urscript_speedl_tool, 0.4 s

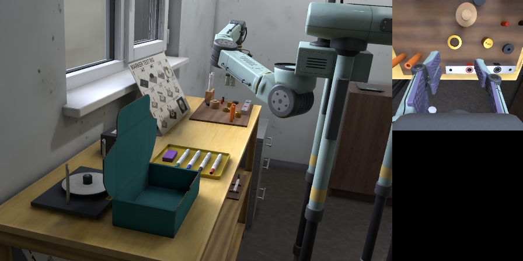R 194 362 1861, 0 100 0, 24 0 97, 56. Base. Camera 521, 2 32 95, 100 -7 0

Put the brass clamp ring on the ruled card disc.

speedl(in_tool([0.011, -0.017, 0.173, 0.00, 0.00, 0.00]), a=5)
rq_move(136)
set_base([0.000, 0.000, 0.000])
